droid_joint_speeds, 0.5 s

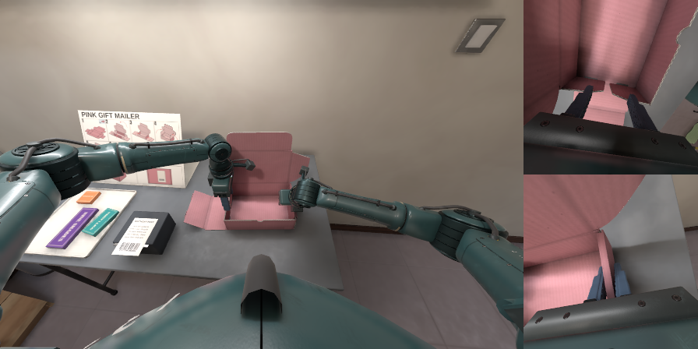R joints 53 34 -80 101 28 -70 72, 515 -108 37, 54 5 -84, 2 -100 -5, 14. L joints 81 28 -98 87 85 -78 -31, 486 115 85, -4 -1 -100, -100 0 4, 62. Torso joints 381. Base. Head 0 44. Camera 111 0 563, 72 0 -69, 0 -100 0

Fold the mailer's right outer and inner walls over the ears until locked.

[0.02, -0.06, -0.02, -0.06, 0.06, -0.11, -0.04, 0.74, 0.00, 0.00, 0.00, 0.00, 0.00, 0.00, 0.00, 0.44, 0.001, 0.000, 0.000, 0.000, 0.00, 0.00]
